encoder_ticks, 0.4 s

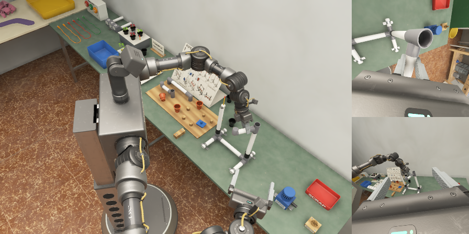R joints 48 97 -36 106 -11 49 -81, 478 -430 1411, 51 85 -11, 85 -52 -7, 110. L joints 92 11 -94 72 -62 1 -19, 653 6 1095, 22 -37 -90, 11 -91 40, 24. Torso joints 867. Base. Camera 149 -856 2294, 10 64 -76, 99 -15 0
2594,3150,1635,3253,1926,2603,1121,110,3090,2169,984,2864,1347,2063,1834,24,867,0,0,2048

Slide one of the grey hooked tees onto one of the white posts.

2594,3151,1634,3253,1927,2603,1121,110,3069,2169,976,2860,1364,2050,1824,0,867,0,0,2048
